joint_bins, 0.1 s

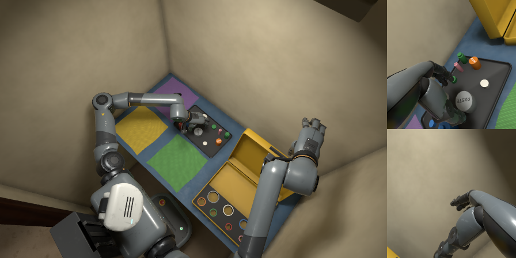R joints -30 145 61 79 121 -44 17, 648 -205 565, 44 16 -88, 83 29 47, 96, tips 17 -13 122, 29 106 123, 6 107 125, -18 107 121. L joints 59 83 -62 106 -100 47 -160, 558 202 101, 0 0 -100, -93 37 0, 72, tips 17 -3 124, 28 -91 125, 6 -91 125, -13 -40 66. Torso joints 581. Camera 189 -209 1261, 27 33 -91, 77 -63 0

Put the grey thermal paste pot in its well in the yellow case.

128 128 128 128 128 128 128 255 128 128 128 128 128 128 128 128 128 128 128 128 126 126 127 127 124 125 130 191 128 128 128 128 128 128 128 128 128 128 128 128 128
